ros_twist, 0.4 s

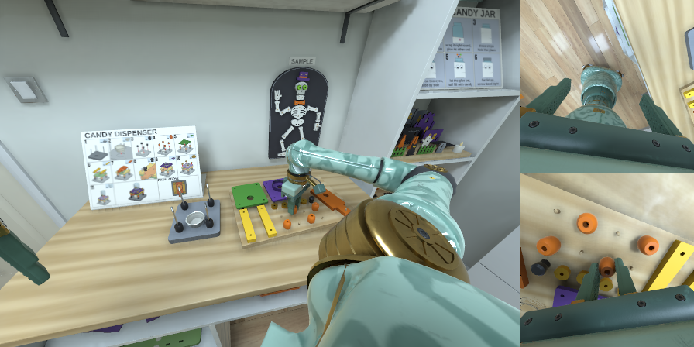R 274 -534 50, -1 1 -100, 18 98 1, 25. L 412 18 285, 0 0 -100, 0 -100 0, 110. Base. Head -60 32. Camera 144 -78 479, 43 -73 -53, -86 -51 0

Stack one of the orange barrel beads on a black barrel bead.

right_twist: {linear: {x: 0.094, y: 0.088, z: 0.129}, angular: {x: 0.02, y: 0.00, z: 0.07}}
right_gripper: {position: 0.015}
left_twist: {linear: {x: 0.000, y: 0.000, z: 0.000}, angular: {x: 0.00, y: 0.00, z: 0.00}}
left_gripper: {position: 0.110}
cmd_vel: {linear: {x: 0.000, y: 0.000}, angular: {z: 0.000}}
head: {pan: 0.00, tilt: 0.00}
